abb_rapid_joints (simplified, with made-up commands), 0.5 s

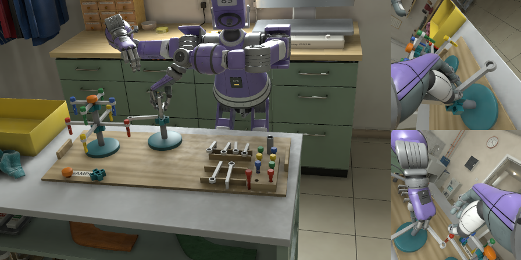R joints 150 111 -78 123 121 -72 -15, 347 -351 304, 31 21 -93, 76 53 37, 22, tips 15 29 124, 24 66 126, 6 65 126, -10 40 66. L joints 131 -5 -91 101 72 -57 25, 370 -251 146, 26 3 -97, -9 100 0, 6, tips 16 -36 124, 23 -58 125, 7 -56 125, -10 -43 55. Torso joints 382. Base. Camera 1936 301 934, -85 -23 -48, -22 97 -9
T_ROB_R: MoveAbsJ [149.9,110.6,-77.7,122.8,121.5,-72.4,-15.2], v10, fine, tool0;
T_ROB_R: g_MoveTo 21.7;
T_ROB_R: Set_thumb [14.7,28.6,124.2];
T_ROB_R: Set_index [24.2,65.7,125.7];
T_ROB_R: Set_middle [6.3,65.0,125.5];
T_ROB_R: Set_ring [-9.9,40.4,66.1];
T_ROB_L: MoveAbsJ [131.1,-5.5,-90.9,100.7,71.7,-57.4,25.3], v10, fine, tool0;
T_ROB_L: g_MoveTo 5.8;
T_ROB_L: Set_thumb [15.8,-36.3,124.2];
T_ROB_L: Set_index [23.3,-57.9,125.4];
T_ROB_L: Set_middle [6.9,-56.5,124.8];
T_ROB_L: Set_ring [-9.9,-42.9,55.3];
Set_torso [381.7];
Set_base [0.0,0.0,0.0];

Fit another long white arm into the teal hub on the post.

T_ROB_R: MoveAbsJ [149.9,110.6,-77.8,122.8,121.5,-72.4,-15.2], v10, fine, tool0;
T_ROB_R: g_MoveTo 22.0;
T_ROB_R: Set_thumb [14.8,28.7,124.2];
T_ROB_R: Set_index [24.2,65.8,125.7];
T_ROB_R: Set_middle [6.7,65.4,125.5];
T_ROB_R: Set_ring [-9.8,40.2,65.3];
T_ROB_L: MoveAbsJ [128.1,-4.0,-89.2,95.6,81.6,-55.2,18.0], v50, fine, tool0;
T_ROB_L: g_MoveTo 0.0;
T_ROB_L: Set_thumb [17.2,-54.9,117.6];
T_ROB_L: Set_index [22.0,-48.3,121.3];
T_ROB_L: Set_middle [6.0,-47.5,121.0];
T_ROB_L: Set_ring [-9.9,-42.9,55.2];
Set_base [0.1,0.0,0.0];
